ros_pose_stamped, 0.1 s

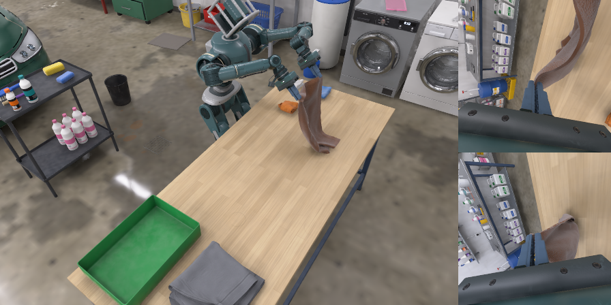R 570 -185 382, 70 1 -71, -71 -1 -70, 4. L 569 45 382, 69 -1 -72, -72 0 -69, 3. Base. Camera 1149 -1467 1350, -45 56 -69, 80 59 -4
right_pose: {position: {x: 0.5698, y: -0.1854, z: 0.3821}, orientation: {x: -0.659, y: 0.648, z: -0.269, w: 0.270}}
right_gripper: {position: 0.0039}
left_pose: {position: {x: 0.5692, y: 0.0454, z: 0.3825}, orientation: {x: -0.655, y: 0.657, z: -0.269, w: 0.260}}
left_gripper: {position: 0.0028}
base: {forward: 0.0000, left: 0.0000, turn_left: 0.000}

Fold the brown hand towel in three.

right_pose: {position: {x: 0.5697, y: -0.1859, z: 0.3900}, orientation: {x: -0.653, y: 0.651, z: -0.273, w: 0.274}}
right_gripper: {position: 0.0009}
left_pose: {position: {x: 0.5694, y: 0.0443, z: 0.3899}, orientation: {x: -0.654, y: 0.653, z: -0.274, w: 0.267}}
left_gripper: {position: 0.0004}
base: {forward: -0.0001, left: 0.0002, turn_left: 0.000}
